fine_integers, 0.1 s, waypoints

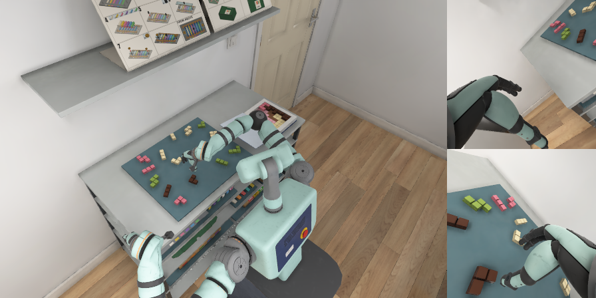R 549 8 96, 3 -1 -100, 100 -2 3, 60, tips 13 3 104, 18 76 105, 3 75 105. L 338 420 196, 0 0 -100, -100 -10 0, 81, tips 13 10 103, 18 -89 104, 3 -90 105. Base. Camera -115 532 1134, 44 -51 -74, -73 -68 3
54891,787,9579,22267,21831,210,5991,1264,308,10448,1795,7579,10511,295,7540,10519,33791,41977,19628,23277,-21097,-6,8060,1278,1032,10332,1779,-8904,10426,344,-8953,10525,0,0,0

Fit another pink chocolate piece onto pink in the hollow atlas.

53508,3410,9555,21974,22231,191,5977,1267,314,10446,1723,7550,10508,300,7560,10521,33786,41965,19632,23142,-21188,7,8060,1278,1032,10332,1779,-8904,10426,344,-8953,10525,58,-3,0
